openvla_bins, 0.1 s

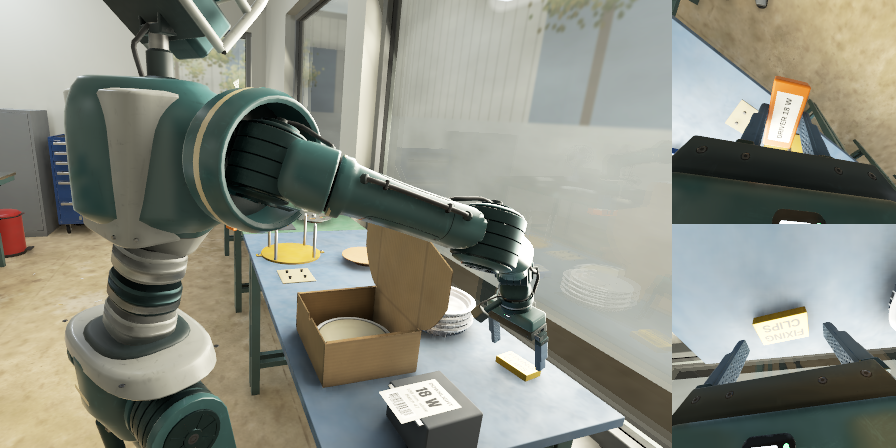R 399 277 879, 21 89 40, -47 -26 84, 104. L -288 -10 1229, -7 96 26, -72 -22 66, 42. Base. Camera 527, 6 -96 -26

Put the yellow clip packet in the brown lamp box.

129 129 128 128 128 128 217 128 128 128 128 128 128 86 128 128 128
